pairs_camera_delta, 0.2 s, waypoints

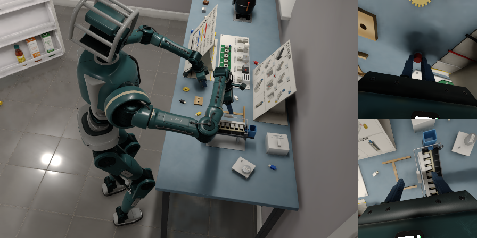R 255 -65 1606, 31 65 69, -13 75 -65, 70. L 154 -210 1946, 31 59 75, -8 -77 64, 20. Base. Camera 1371, 6 -64 -76

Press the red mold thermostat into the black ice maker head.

L: position x=+0 y=+0 z=+0 grip=-20
